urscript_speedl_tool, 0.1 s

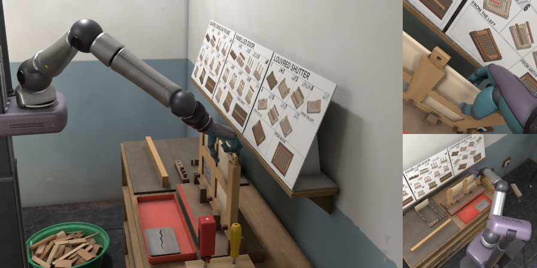R 89 592 1382, 14 99 3, 94 -14 29, 36, tips 15 21 124, 23 72 125, 6 72 125, -10 40 66, -21 40 59. Camera 1653, 1 35 94, 100 -3 0

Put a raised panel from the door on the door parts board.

speedl(in_tool([-0.001, 0.003, -0.019, 0.00, 0.00, 0.00]), a=5)
rq_move(160)
set_thumb([0.000, 0.000, 0.000])
set_index([0.000, 0.000, 0.000])
set_middle([0.000, 0.000, 0.000])
set_ring([0.000, 0.000, 0.000])
set_little([0.000, 0.000, 0.000])
